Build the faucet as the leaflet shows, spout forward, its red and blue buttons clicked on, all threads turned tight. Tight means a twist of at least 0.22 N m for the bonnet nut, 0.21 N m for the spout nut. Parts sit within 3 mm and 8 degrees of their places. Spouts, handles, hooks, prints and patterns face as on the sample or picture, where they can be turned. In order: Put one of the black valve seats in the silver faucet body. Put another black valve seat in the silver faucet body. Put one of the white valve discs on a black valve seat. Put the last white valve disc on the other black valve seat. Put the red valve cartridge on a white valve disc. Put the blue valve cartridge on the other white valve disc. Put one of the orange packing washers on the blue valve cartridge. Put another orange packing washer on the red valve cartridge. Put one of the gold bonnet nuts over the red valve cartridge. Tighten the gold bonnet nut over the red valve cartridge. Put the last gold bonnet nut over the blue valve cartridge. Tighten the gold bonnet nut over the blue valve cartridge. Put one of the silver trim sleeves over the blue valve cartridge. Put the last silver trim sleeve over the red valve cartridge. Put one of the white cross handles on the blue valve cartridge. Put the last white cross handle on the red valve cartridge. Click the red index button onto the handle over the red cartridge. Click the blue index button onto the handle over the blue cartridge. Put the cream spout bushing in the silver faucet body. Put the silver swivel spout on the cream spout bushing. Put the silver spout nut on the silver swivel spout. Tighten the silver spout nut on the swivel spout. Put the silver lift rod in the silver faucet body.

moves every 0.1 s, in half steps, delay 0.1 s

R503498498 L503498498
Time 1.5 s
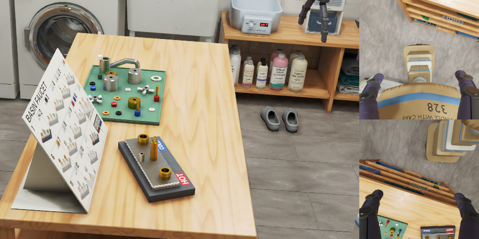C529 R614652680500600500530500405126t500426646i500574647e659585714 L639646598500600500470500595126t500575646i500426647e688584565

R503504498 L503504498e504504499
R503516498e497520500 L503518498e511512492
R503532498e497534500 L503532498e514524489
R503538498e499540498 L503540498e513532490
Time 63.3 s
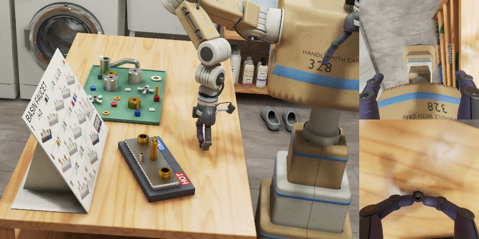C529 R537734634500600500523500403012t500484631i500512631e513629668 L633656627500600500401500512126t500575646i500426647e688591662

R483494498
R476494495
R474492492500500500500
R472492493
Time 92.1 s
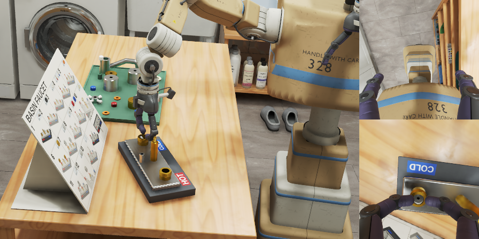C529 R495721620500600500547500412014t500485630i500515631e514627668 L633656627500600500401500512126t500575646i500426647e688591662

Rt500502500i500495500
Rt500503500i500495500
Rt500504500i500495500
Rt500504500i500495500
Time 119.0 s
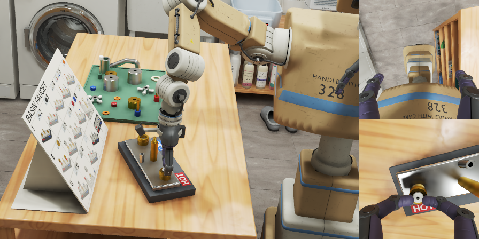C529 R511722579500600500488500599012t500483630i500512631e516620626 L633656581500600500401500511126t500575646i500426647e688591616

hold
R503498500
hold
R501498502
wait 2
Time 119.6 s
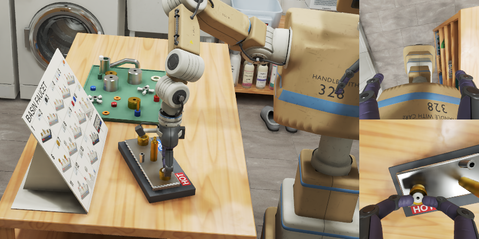C529 R511722579500600500488500599012t500483630i500512631e516620626 L633656581500600500401500511126t500575646i500426647e688591616

R502496503500498500500t500503499i500495498
R502496503500496500500t500501499i500498499
R503496500500496500500t500499500i500501500
R503496500500496500500t500497500i500504500
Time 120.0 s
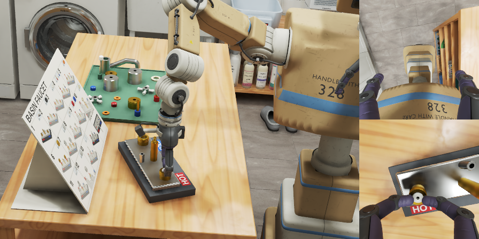C529 R511722579500600500485500599013t500483630i500512631e516620626 L633656581500600500401500511126t500575646i500426647e688591616

R502496503500496500500t500494500i500506500
R502496503500496500500t500496500i500508500
hold
hold
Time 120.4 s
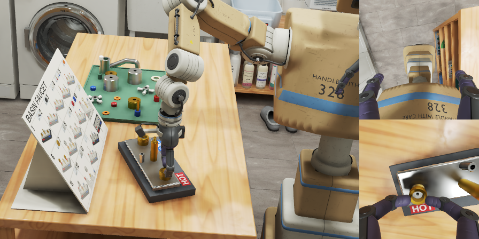C529 R511722579500600500483500599024t500478630i500519631e516620626 L633656581500600500401500511126t500575646i500426647e688591616

hold
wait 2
Re511490492
Re525478483
Re530474480
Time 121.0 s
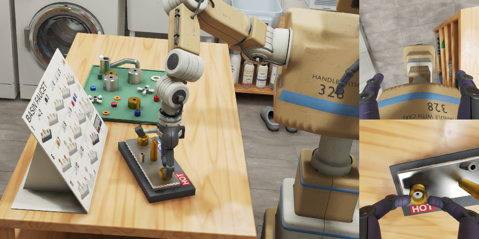C529 R511722579500600500483500599026t500478630i500521631e518617624 L632656581500600500401500511126t500575646i500426647e688591616

R502488503t500502499i500498499e531474481
R501470502t500504499i500495498e526472495
R493452508t500501500i500499500e517472512
R477434520498502501500t500502499i500497499
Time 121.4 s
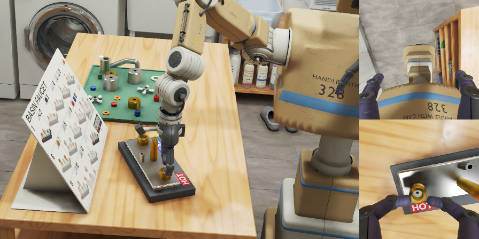C529 R511718579500600500483500599021t500481629i500518630e524611624 L633656581500600500401500511126t500575646i500426647e688591616

R457434535500506500500t500501501i500499501
R436452551500510500500t500501500i500498500
R426476561500512500500t500500501i500500501
R422492569501514502500
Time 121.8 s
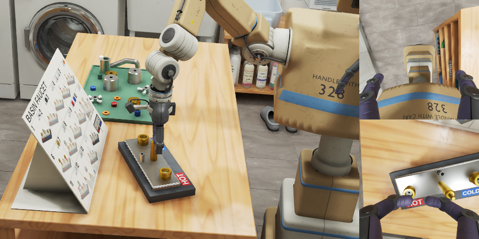C529 R497707589500600499490501599018t500482630i500517630e522607635 L633656581500600500401500511126t500575646i500426647e688591616

R426500574501514502500
R431504578501514502500
R437504585501514502500
R445504589501514502500
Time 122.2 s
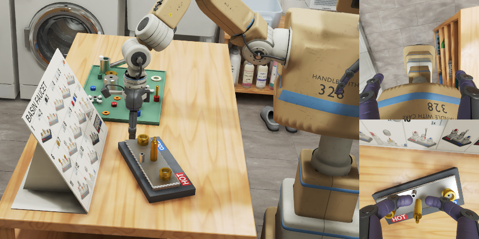C529 R483708603500600499499501600019t500482630i500517631e518609644 L632656581500600500401500511126t500575646i500426647e688591616

R451504595501516502500
R461504597501516502500
R469504601501516502500
R482504602500516500500
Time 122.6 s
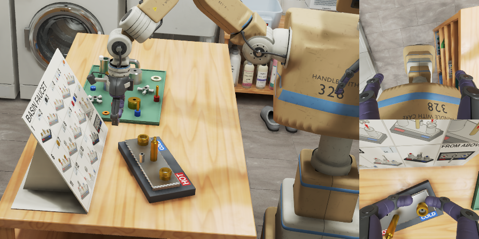C529 R472710626500600499512501599019t500482630i500517631e516611656 L633656581500600500401500511126t500575646i500426647e688591616

R493504603500518500500
R502504606501516502500
R512504606503516500500
R521504604503516500500
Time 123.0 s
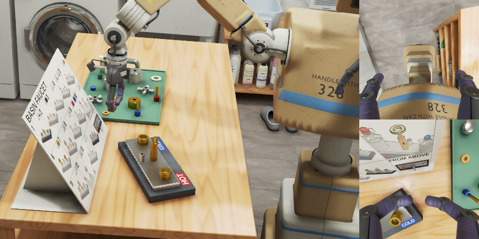C529 R472712649500600499525501597019t500482630i500517631e518610669 L633656581500600500401500511126t500575646i500426647e688591616

R528504604501514502500
R537504602500514500500
R542506599502514499500
R547506595502514499500
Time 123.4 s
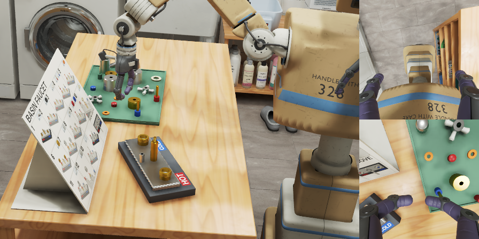C529 R479713671500600499535501594019t500482630i500517631e525608681 L633656581500600500401500511126t500575646i500426647e688591616

R547506585500512500500
R543506570500508500500e518480494
R537504555502506499500e499472448
R533500547503506500500e495480454
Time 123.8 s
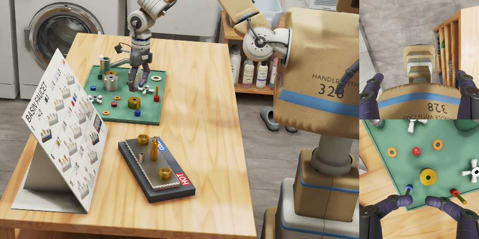C529 R487715686500600499542501591019t500482630i500517631e530604681 L633656582500600500401500511126t500575646i500426647e688591616

R541502557501508502500e499490476
R552504571500510500500e500496493
R552506569500508500500e496502498
R541508551500506500500e492506499
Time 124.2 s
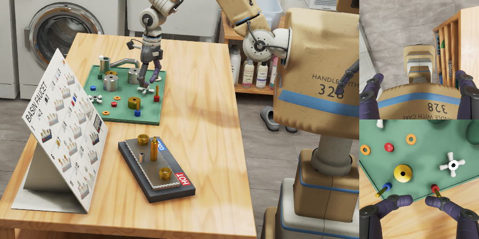C529 R495716698500600500547500588019t500482630i500517631e530602678 L633656581500600500401500511126t500575646i500426647e688591616

R527506529e492508499
Re494504499
hold
hold
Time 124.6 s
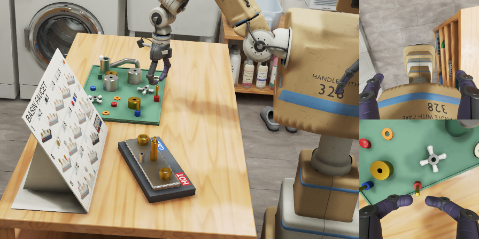C529 R500718703500600500548500587019t500482630i500517631e529603678 L633656581500600500401500511126t500575646i500426647e687591616

R501498502
R500508500e487510500
R499520498e478518497
R500530500e469526496
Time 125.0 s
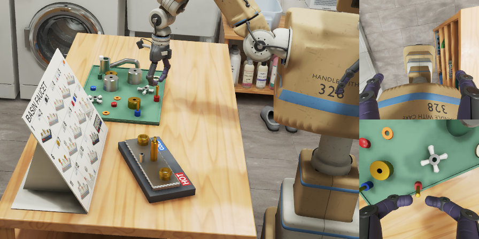C529 R499721703500600500548500588019t500482630i500517631e527605677 L633656581500600500401500511126t500575646i500426647e687591616

R503534500e471528502
R503534500
R503530500
R503522500
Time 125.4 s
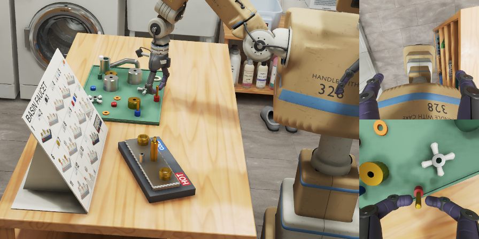C529 R499729703500600500548500587019t500482630i500517631e522610678 L633656581500600500401500511126t500575646i500426647e688591616

R501514502
R501508502
hold
hold
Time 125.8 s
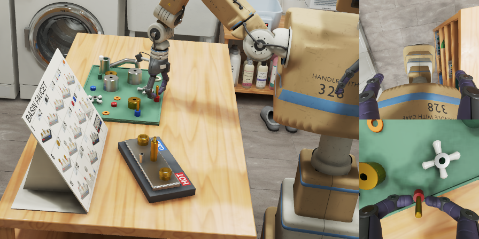C529 R499730703500600500548500587019t500482630i500517631e521612679 L633656581500600500401500511126t500575646i500426647e688591616

hold
Rt500505500i500495500
hold
Ri500495500
Rt500503500i500495500
Rt500503500i500495500
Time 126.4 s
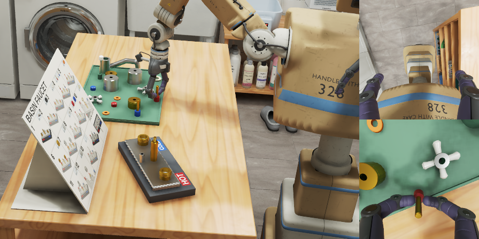C529 R499730703500600500548500587009t500486630i500512631e521612679 L633656581500600500401500511126t500575646i500426647e688591616

Rt500503500i500495500
Rt500500499i500498499
Rt500501498i500496497
Rt500504497i500493495
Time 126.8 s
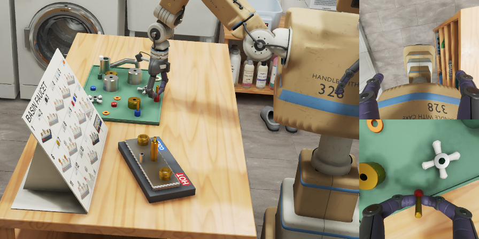C529 R499730703500600500548500587006t500487630i500510631e521612679 L633656581500600500401500511126t500575646i500426647e688591616

hold
Rt500505497i500493496
hold
hold
